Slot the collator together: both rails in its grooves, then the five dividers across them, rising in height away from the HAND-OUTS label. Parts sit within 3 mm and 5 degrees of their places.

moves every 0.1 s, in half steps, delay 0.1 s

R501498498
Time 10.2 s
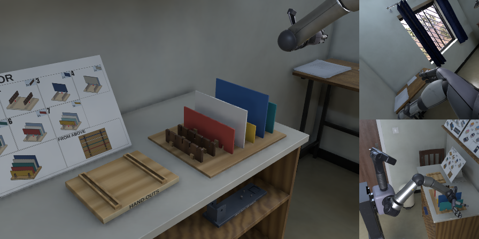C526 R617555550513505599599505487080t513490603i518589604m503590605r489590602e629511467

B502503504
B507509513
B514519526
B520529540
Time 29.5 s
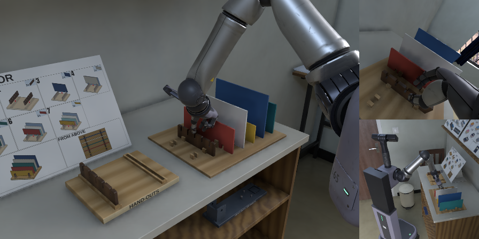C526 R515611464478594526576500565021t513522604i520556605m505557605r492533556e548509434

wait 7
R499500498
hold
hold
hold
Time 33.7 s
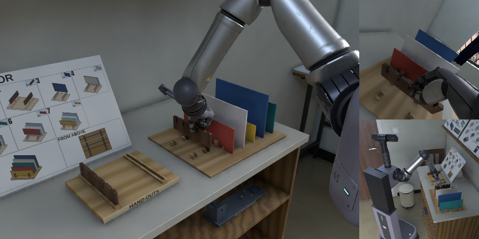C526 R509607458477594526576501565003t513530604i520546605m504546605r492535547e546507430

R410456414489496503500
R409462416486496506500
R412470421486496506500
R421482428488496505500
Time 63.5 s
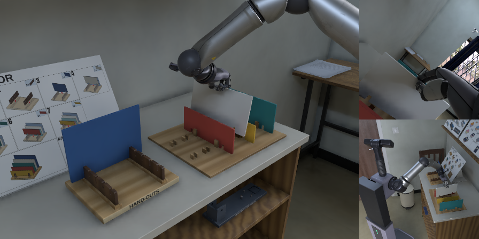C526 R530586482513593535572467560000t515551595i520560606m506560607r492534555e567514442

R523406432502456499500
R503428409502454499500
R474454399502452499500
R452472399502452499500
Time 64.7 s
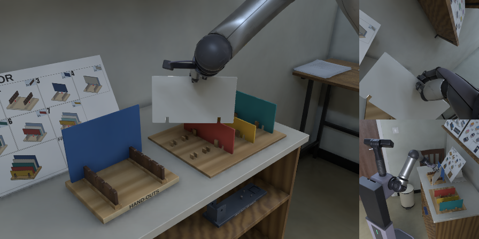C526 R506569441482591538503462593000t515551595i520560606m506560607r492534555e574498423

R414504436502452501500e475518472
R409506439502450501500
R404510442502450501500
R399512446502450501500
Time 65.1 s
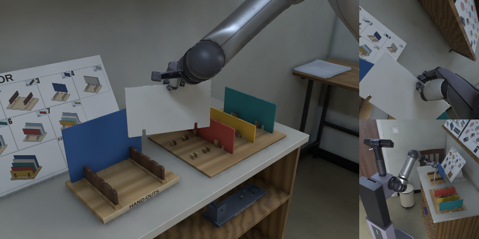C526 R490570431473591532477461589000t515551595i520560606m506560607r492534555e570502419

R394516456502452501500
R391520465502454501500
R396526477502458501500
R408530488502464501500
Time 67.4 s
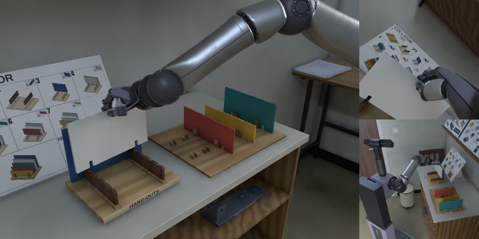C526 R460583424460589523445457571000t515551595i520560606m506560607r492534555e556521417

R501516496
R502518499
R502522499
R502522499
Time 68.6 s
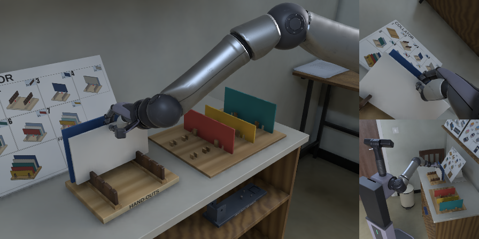C526 R460592424459587526448454572000t515551595i520560606m506560607r492534555e554527414

R503502497
R503508497
R502512499
R502512499
R502510499
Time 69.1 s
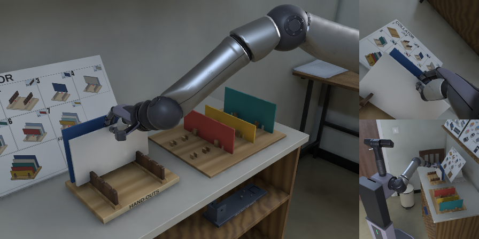C526 R460594423459587526448454572000t515551595i520560606m506560607r492534555e553529414

R502506499
hold
R502500499
hold
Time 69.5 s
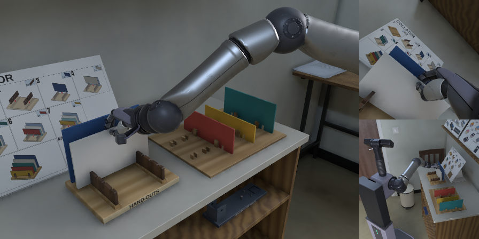C526 R460595423459587526448454572000t515551595i520560606m506560607r492534555e553529413

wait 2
R502498499t499496503i499495499m500495498
R501496496t500499501i500498500m500498500
Rt500499500i500501500m500501500
R501492498t500500499i500503500m500503500
R502472499t500498499i500504499m500504499
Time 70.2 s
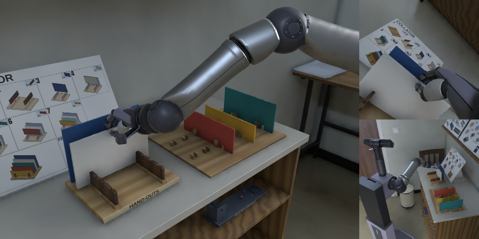C526 R460595423459587526448454572000t515549596i520561607m506561607r492534555e553529413

R506448502500502500500t500497500i500505500m500504500
R524432511500510500500t499482506i500503500m500504499
R547432524498518499500t498478507i500498499m499499499
R575444542498528501500t498478507i500495499m499495499e535428514
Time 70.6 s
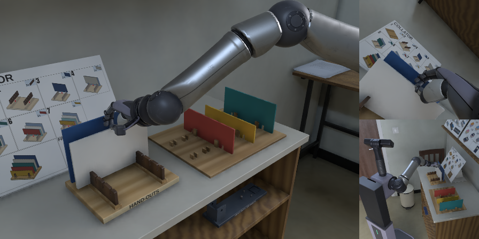C526 R462587424460587527450454573013t514540599i520566606m506565606r492534555e556522415

R594460556498534501500t499485504i500495499
R608476566498540501500t500491502
R615486572496542501500t500495501
R616496576496546499500
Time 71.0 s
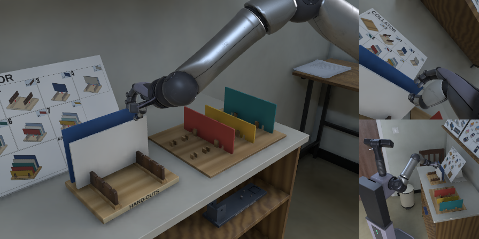C526 R477581434465588533465455582026t513521604i520560605m505560606r492534555e562511419

R613502578496548499500t500498500
R609508579496550499500
R605514577496550501500
R602516579496550501500
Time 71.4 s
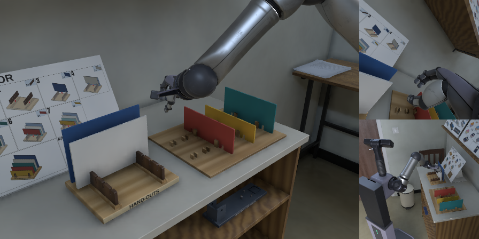C526 R493581446473588538485457589028t512519604i520560605m505560606r492534555e566506423

R598518580496548501500
R596518581496548499500
R593518582496548499500
R593518584496550499500
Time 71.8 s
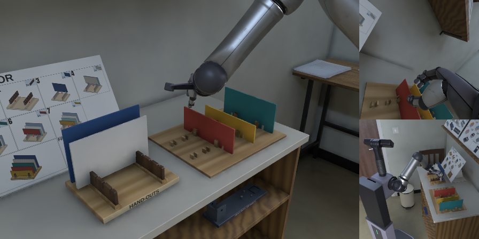C526 R510584460483589542511460591028t512519604i520560605m505560606r492534555e570504430

R593516584496548501500
R594514587496548501500
R595512589496548501500
R597512592496548501500
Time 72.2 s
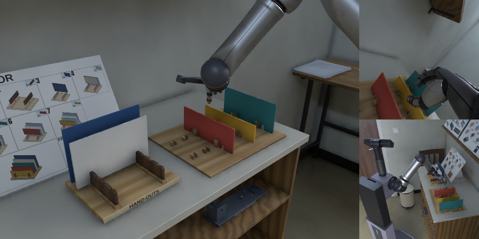C526 R528588476496591542539463584028t512519604i520560605m505560606r492534555e575505441

R597512592496546501500e530506550
R593512591498544501500
R588512585498540499500
R582512579498536499500
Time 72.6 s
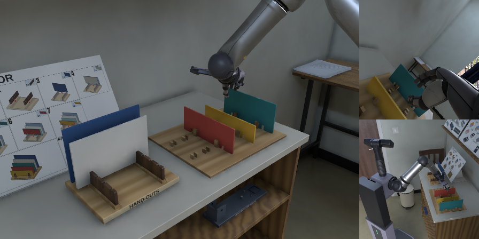C526 R544590492507592539560465572028t512519604i520560605m505560606r492534555e580506449

R572512570498530499500
R560514559498524499500
R549518547498518499500
R534518533500514500500
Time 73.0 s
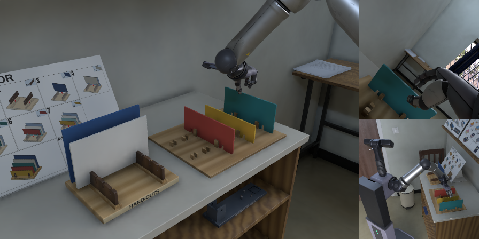C526 R554592503513592536571466562028t512519604i520560605m505560606r492534555e583508455

R523520521500510500500
R512514510
hold
R502500499
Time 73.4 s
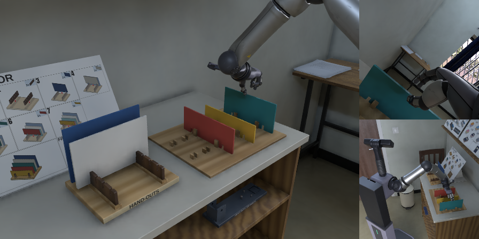C526 R559596508515593535575466557028t512519604i520560605m505560606r492534555e584510458

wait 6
R499498498
hold
hold
hold
R499516498t500504500i500496500m500495499
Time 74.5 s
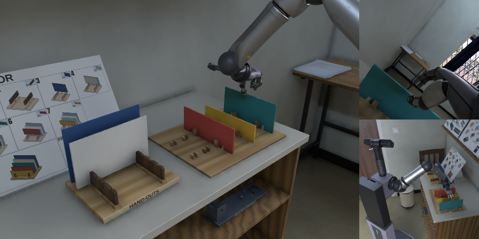C526 R559596508515593535575466557028t512519604i520560605m505560606r492534555e583511458

R498530499m500494499
R498540499t500504500i500496500
R496538499t500504500i500496500m500497500
R494530492t500502500i499499500m500499500
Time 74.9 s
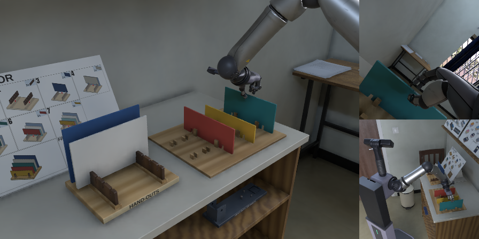C526 R559601508516592535575466557020t513523604i520556605m505555605r492534555e581514459

R491520487t501512497i499494499m500495498r500500498
R491510489t500502500i499499500m500499500r499500500
R494504492t501511496i499494498m500495498r500500499
Rt502516494i499491497m500491497r500500498
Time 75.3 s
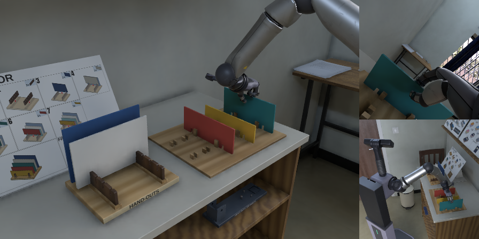C526 R557605507515592535575466557009t513530603i519552605m505552604r492534554e579516459

Rt499496502i501501501m500501501r500500501
Rt499490503
Rt498487504r500500502
Rt502513497
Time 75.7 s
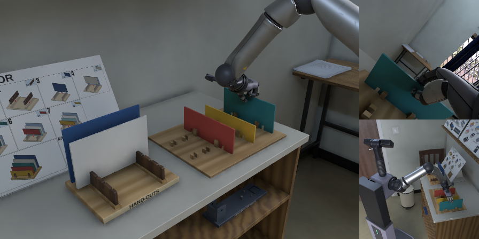C526 R557605507515593535575466557009t513531603i520552605m505553605r491534555e579516459

Rt503519495i500501500
Rt503518495
hold
Rt502510495i500499500m500499500
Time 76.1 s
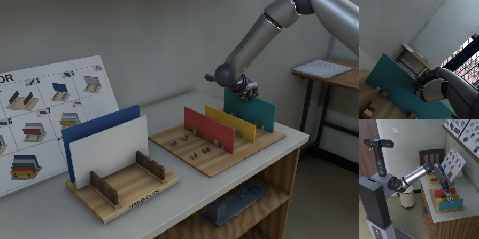C526 R557605507515593535575466557001t515541601i520555606m505555606r491534556e579516459

Rt502513493
Rt502516491
Rt502516490
hold
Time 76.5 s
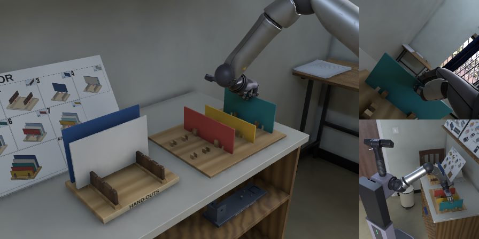C526 R557605507515593535575466557000t516547599i521558607m505558607r491534556e579516459

hold
R501472498
R501448496
R495422488500494500500
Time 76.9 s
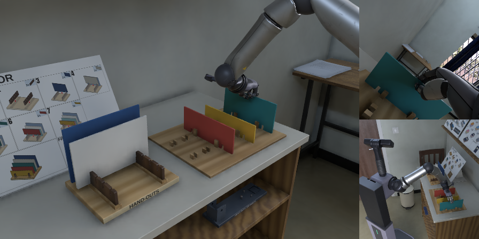C526 R557603507515593535575466557000t516549597i521560607m505559607r491534556e580514458

R489410474500488500500
R472406451502478501500
R460412428502472499500
R449420409502464499500
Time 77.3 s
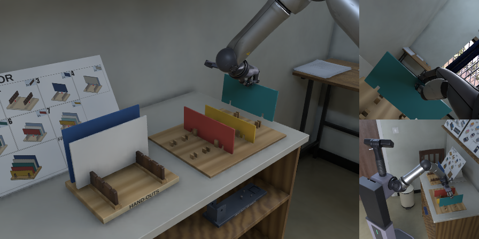C526 R554589502512593536570466563000t516549597i521560607m505559607r491534556e585504453

R441430398502460499500
R437440391502458499500
R436450388502456499500
R435460386502454499500
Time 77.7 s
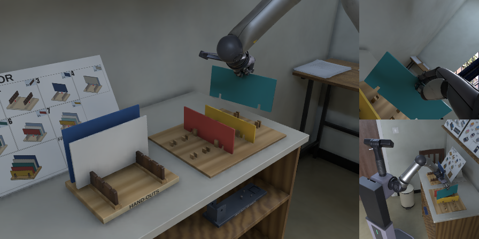C526 R544577486504592539554465577000t516549597i521560607m505559607r491534556e587497443

R433470385502452501500
R433480385502452501500
R432488387502452501500
R431496391501452498500
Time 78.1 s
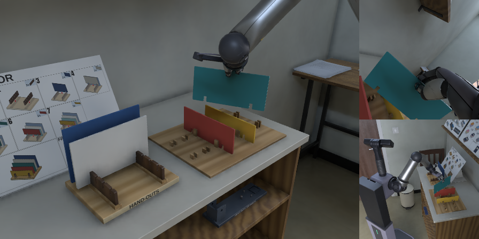C526 R534573469494591541534463587000t516549597i521560607m505559607r491534556e586494437

R428500394501452498500
R423506397502452499500
R420510400502452501500
R412512407502452501500
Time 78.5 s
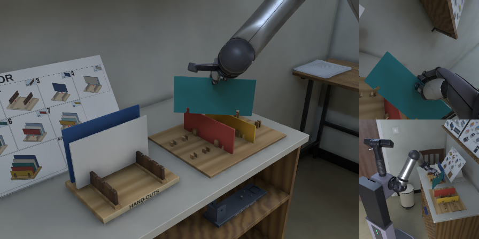C526 R520573449483591538505462592000t516549597i521560607m505559607r491534556e580494427

R407512411502452501500
R398512419502452499500
R392512426502452501500
R384512434500454500500
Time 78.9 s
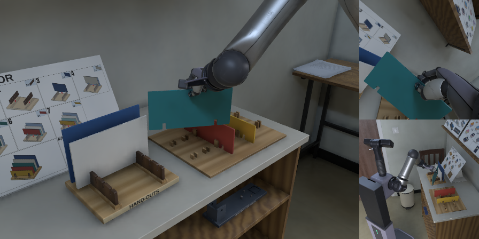C526 R504575434474591533479461590000t516549597i521560607m505559607r491534556e573499421

R380512439500454500500
R380512447502458501500
R384514455502460501500
R396520464502466501500
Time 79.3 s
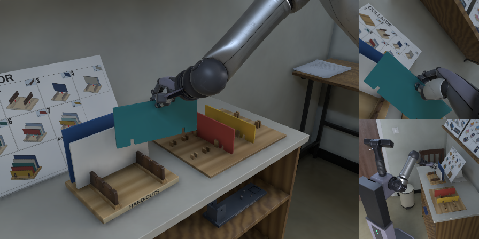C526 R483578424467591526457461581000t516549597i521560607m505559607r491534556e565507418

R408524472502470501500
R429530480501476502500
R447536487501482502500
R471536494499488502500
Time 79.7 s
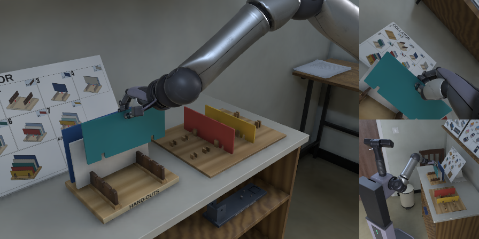C526 R469582419463591522445460573000t516549597i521560607m505559607r491534556e560514417

R486530498
R498518499
hold
hold
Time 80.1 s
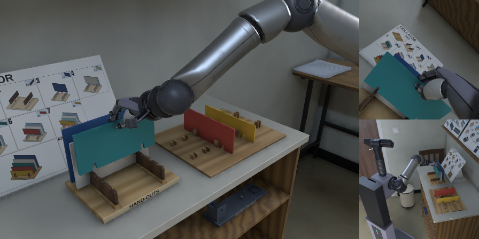C526 R465588418462590519441460571000t516549597i521560607m505559607r491534556e557519416

R502498499
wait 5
R504496499
hold
hold
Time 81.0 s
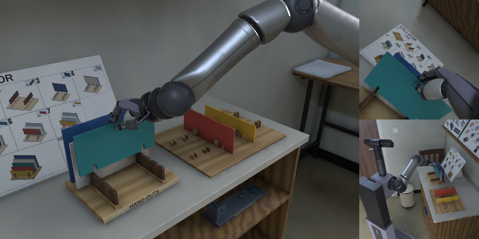C526 R465588418462590519441460571000t516549597i521560607m505559607r491534556e557519417

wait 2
R502506499502498501500
R502514499502496499500
R505524497
R502528499
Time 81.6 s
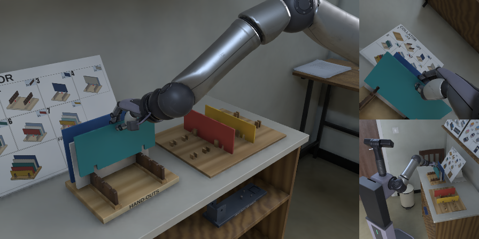C526 R466589418462590519441460570000t516549597i521560607m505559607r491534556e557519416

R502528499
R502526499
R502522499
R502520499
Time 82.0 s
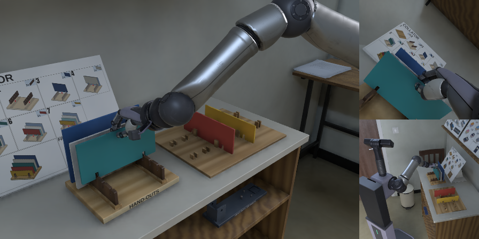C526 R466594418462590519440460569000t516549597i521560607m505559607r491534556e556523416

R502516499
R502512499
R502506499
hold
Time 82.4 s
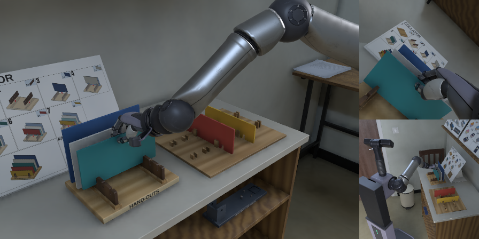C526 R466597418462590519440460569000t516549597i521560607m505559607r491534556e555524416

hold
hold
R502504499
R502508499
R502512499
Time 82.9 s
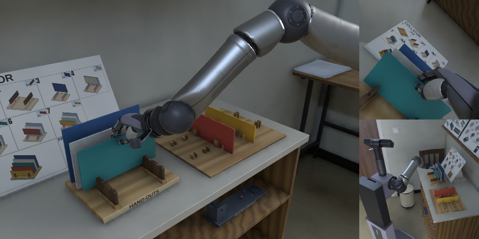C526 R466598418462590519440460569000t516549597i521560607m505559607r491534556e555524416

R502512499
R502510499
R502508499
hold
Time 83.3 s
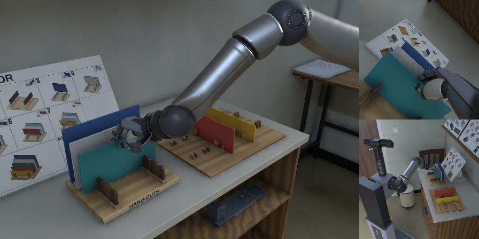C526 R466600418462590519440460569000t516549597i521560607m505559607r491534556e554526415

hold
R502500499
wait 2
R502498499t499498501i500497499m500497499
R501496496t500499500i500499500m500499500
Rt500499500i500501500m500501500
R501492498t500498500i500503500m500503500e504494495
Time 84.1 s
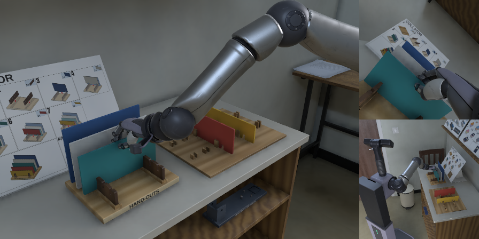C526 R466601418462590520440460569000t516548598i521561607m506560608r491534556e554526415

R501472498t500497500i500504499m500504499e507482496
R504448499500504500500t499484504i499506499m500507499
R519428505499516502500t498479505i499501499m500503498
R539422515498528501500t498479506i499497500m500498499
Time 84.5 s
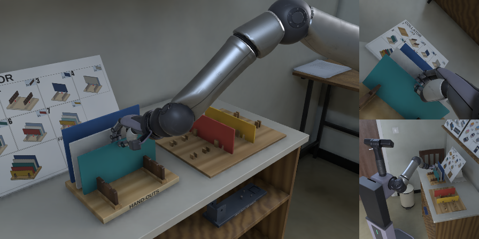C526 R466596418462590520441460570013t515540600i521566606m506565607r491534556e556522415

R556432528498538501500t498485504i499494500m500495499
R568448540498544499500t499491502m500495500
R571466549498548499500t499495501
R570478555498550499500
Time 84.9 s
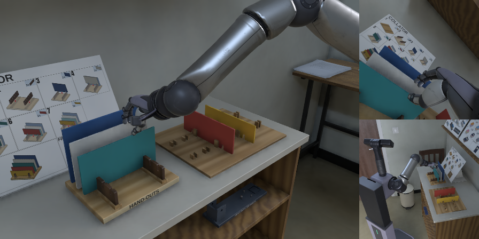C526 R475585423466590526457461581026t513522604i520561606m506561606r491534556e560514416

R565490558498550501500t500498500
R560498561500550500500
R556502559500548500500t500499500
R554506559500548500500
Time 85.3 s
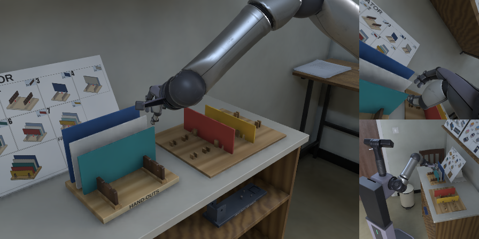C526 R486584434474591533482462591028t513519604i520560606m506560606r491534556e561512419

R552508558498548501500
R550510560498550501500
R550512560498550501500
R550514558498548499500
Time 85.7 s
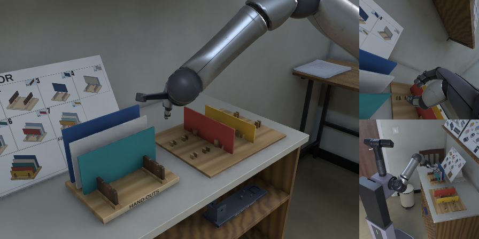C526 R494585444484591538509463592028t513519605i520560606m506560606r491534556e561514423

R550516558498548499500
R550516558498548499500
R552518560498548501500
R553518561499548502500
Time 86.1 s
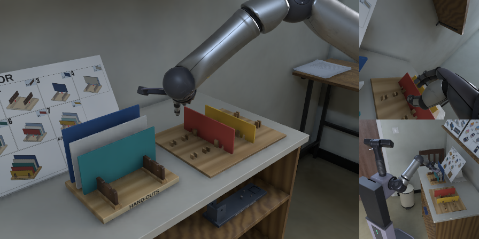C526 R503588454495592540534464587028t513519605i520560606m506560606r491534556e560517428

R555522561499548502500
R557524562498548499500
R557528562498546499500
R555532561498544499500
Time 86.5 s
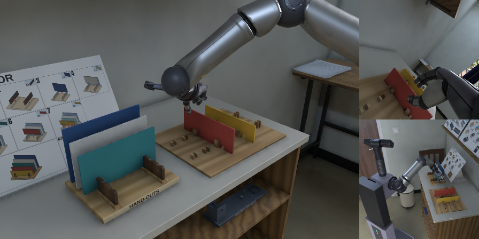C526 R512592465505592539557465575028t513519605i520560606m506560606r491534556e560521434

R550536552500538500500
R540536542499532502500
R528532527500522500500
R517528515500516500500
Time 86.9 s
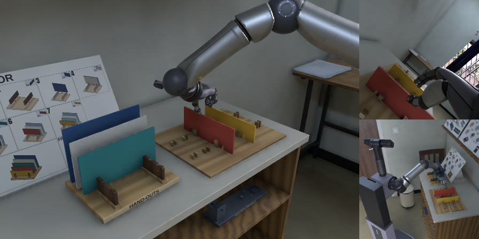C526 R519598473513592536571466562028t513519605i520560606m506560606r491534556e560525439

R509518505
hold
hold
R502498499
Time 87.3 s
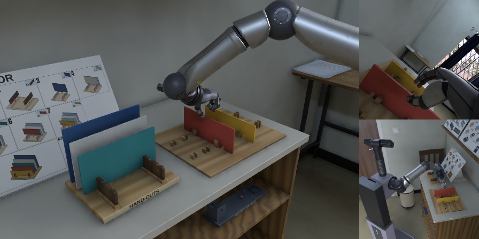C526 R521602475516592535575466557028t513519605i520560606m506560606r491534556e559528440

hold
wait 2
R502514501499500502500t500505500i500493500m500494500e495506495
R502528501
R500538500t500505500i500494499m500494499
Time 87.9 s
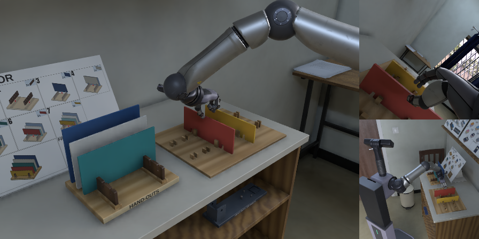C526 R521603476515593535575466557024t513521605i520557606m506557606r491534556e559528440

R499536498t500504499i500496499
R494528492t501510497i499494498m500495498r500500498
R491520487t500501500i500499500m500499500r501500500
R491510487t500505499i500498499m500497499r500500499
